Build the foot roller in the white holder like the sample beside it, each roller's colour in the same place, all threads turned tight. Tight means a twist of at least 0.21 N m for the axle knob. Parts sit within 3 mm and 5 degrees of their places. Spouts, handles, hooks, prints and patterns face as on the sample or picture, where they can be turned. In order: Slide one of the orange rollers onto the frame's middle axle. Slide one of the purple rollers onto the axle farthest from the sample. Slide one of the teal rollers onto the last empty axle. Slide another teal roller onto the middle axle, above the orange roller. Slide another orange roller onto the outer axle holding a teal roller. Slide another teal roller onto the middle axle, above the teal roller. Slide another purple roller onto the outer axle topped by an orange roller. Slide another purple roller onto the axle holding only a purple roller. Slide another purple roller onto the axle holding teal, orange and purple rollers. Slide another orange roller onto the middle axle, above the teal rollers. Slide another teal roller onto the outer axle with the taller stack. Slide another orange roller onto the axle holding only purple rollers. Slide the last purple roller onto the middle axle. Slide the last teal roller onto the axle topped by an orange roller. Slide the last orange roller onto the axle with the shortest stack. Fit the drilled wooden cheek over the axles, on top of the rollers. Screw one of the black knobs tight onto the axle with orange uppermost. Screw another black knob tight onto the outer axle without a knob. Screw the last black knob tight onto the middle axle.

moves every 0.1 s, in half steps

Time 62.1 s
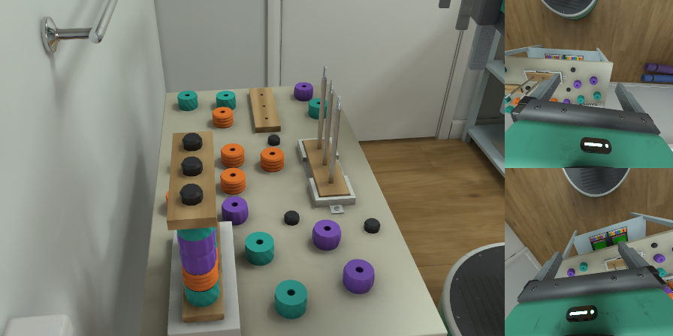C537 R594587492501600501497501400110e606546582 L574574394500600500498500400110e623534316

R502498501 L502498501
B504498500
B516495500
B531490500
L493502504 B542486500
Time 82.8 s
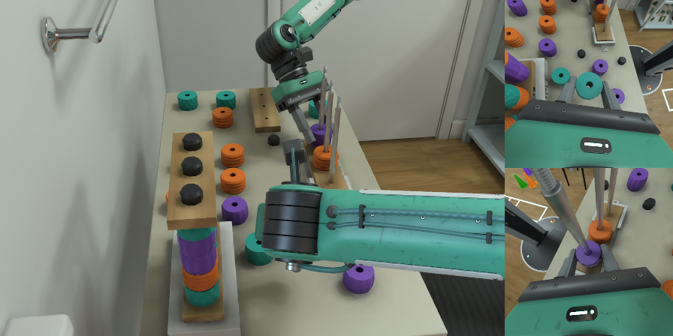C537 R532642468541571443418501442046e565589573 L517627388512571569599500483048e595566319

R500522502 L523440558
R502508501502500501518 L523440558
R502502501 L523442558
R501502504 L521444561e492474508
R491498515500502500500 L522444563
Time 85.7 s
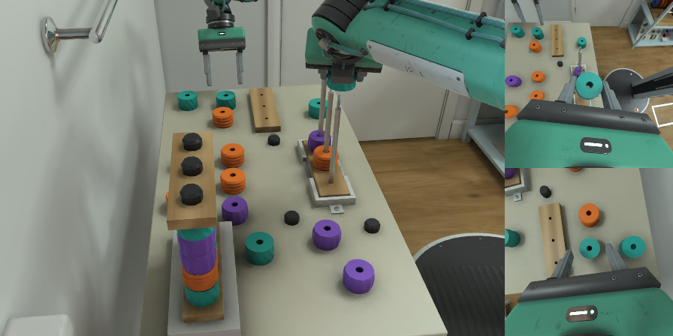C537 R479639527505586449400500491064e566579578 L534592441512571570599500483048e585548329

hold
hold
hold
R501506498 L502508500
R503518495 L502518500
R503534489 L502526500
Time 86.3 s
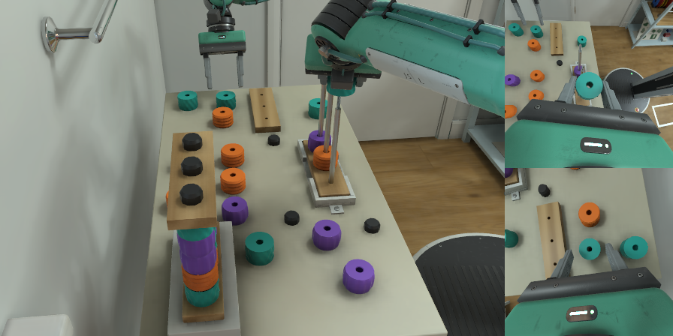C537 R480642526505586449400500491064e566580578 L534595441512571570599500483048e585549329

R503544487 L500530500e493508504
R503538489 L502534500e493508504
R504528493 L502534500
R503514497 L502526500
R502508500 L502516500
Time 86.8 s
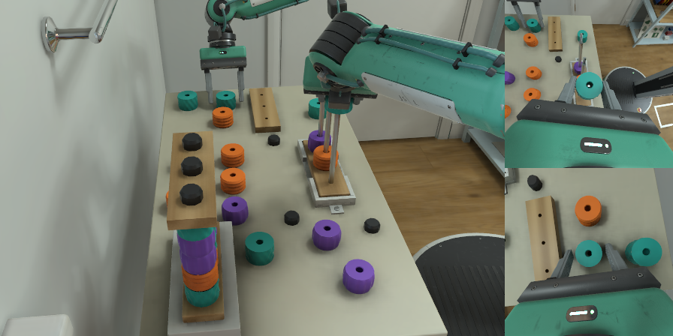C537 R480650524505586449400500491064e565584576 L534603441512571570599500483048e584551329

R502502501
hold
R502498501498500500460 L502498501
R502498500498500500460
R502500500500500500460
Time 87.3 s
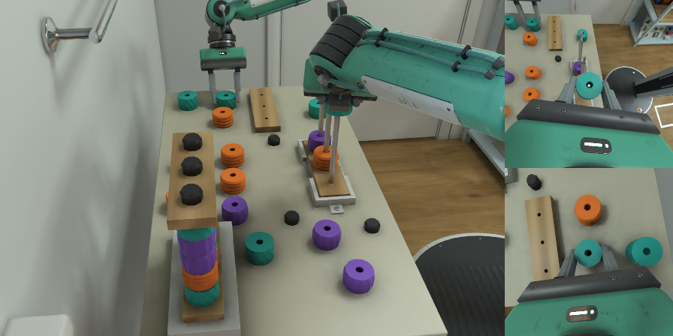C537 R480650524505585448400500491046e566585576 L534604441512571570599500483048e584552329

R502498500500500502490 L502498500
R504498501500500500490
R504498501500500500490
R502498500
hold
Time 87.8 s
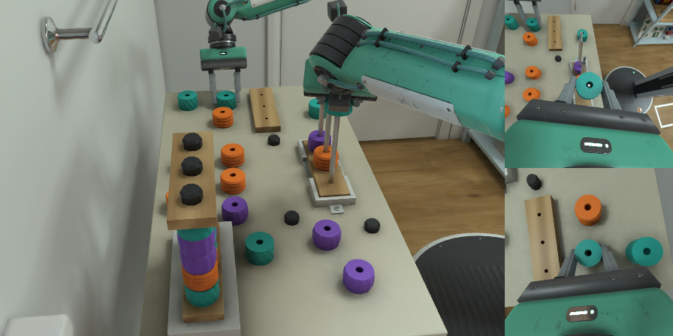C537 R480650524505585448400500491045e566585576 L534604441512571570599500483048e584552329

hold
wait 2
R504484499 L502514501
R505470497500502500500 L502532500
R511456487500510500500 L502562500
R519450477500520500500 L502584500e483534508
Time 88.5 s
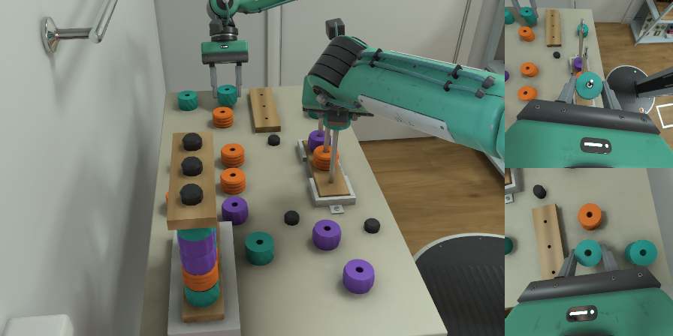C537 R481644522502585448400500495045e567582579 L534613441512571570599500483048e583555329

R528444464500528500500 L502598501e480540511
R535444458500532500500 L502602500e483542508
R538444454500534500500 L504602499e481546513
R538444452498536500500 L502594500
R539444449498538500500 L502572500
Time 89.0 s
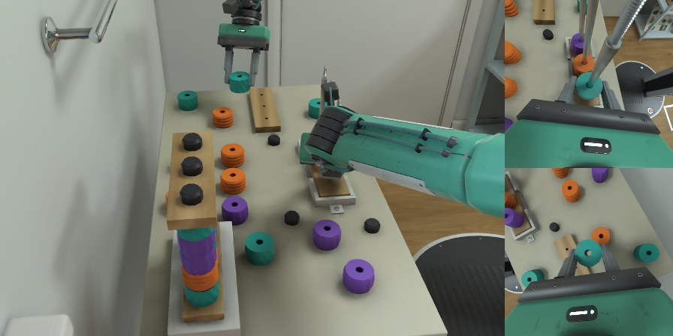C537 R490631511486585450403499526045e573571589 L534639441512571570598500483048e579566331

R541446449500536500500 L502548500
R541446449500536500500 L502522500
R541446449500536498500 L502508500499500502516
R541448449500536498500e499440488
R541448449500536500500 L501498498500500500500
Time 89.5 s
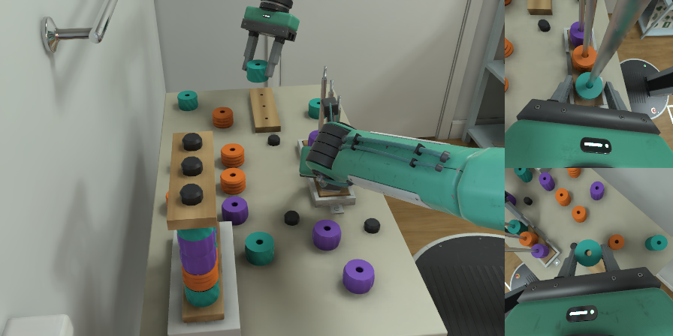C537 R500618498471585457417499555045e575557591 L534644441512571569598501483064e578569332

R541450449500538500500 L498498484
R542448446500538500500 L494496467e512500489
R542452446500536500500 L483498449498496500500e520496481
R544454444500536500500 L471496439496492501500e523496478
R544458446500538498500 L446494441492482502500e515492486
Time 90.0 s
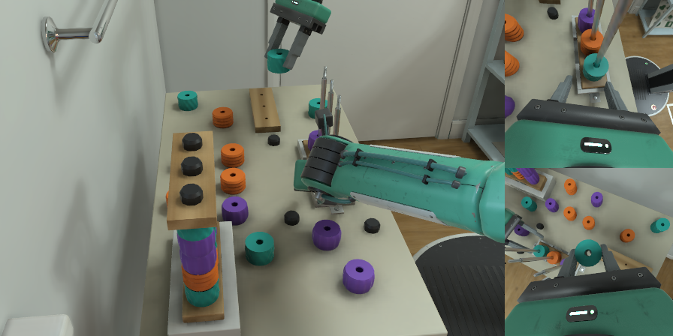C537 R510605483458585469439499579045e574542583 L529644429509572569599500487064e582569328

R546458443500538498500 L423490453488474501500e495480505
R546460443498536500500 L405486484485470499500e468472530
R546464443498536500500 L400484518485468499500e444468557
R548468443500536500500 L397482544485466499500e435462572
R550474442500538500500 L402486553485466499500e434462582
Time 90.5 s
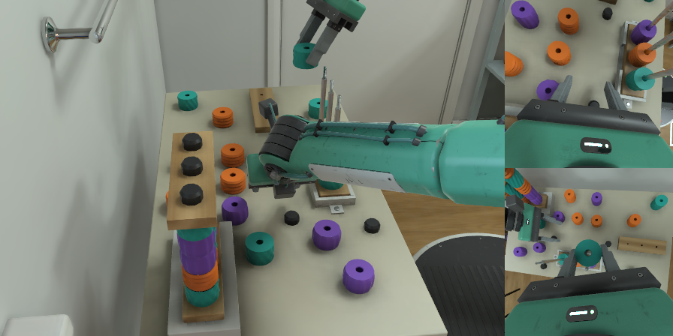C537 R521596468450585484468499595045e570528566 L504641430492580559599499515064e574562337

R550478442500536500500 L409484555485468499500e436462590
R548482445500532500500 L419486555487472499500e440468593
R539488457500526500500 L439488544490478500500
R526494471500518500500 L462492530494484499500
R513498486 L483494514
